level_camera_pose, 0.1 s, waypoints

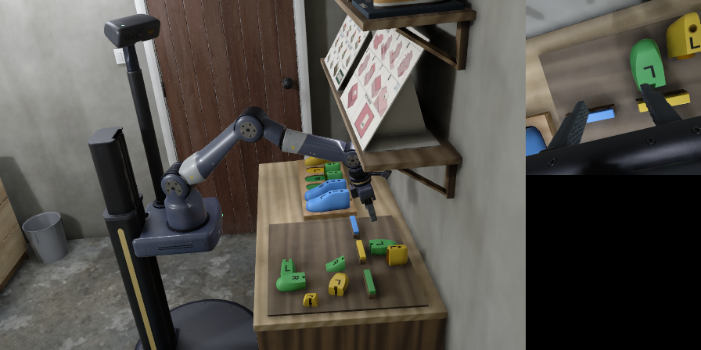R 271 878 1383, 24 97 2, 3 1 -100, 71. Base. Camera 1005, -5 45 89, 99 10 0
R568720596524597502503501400071 B500500500

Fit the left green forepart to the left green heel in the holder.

R569720589528596501502500400071
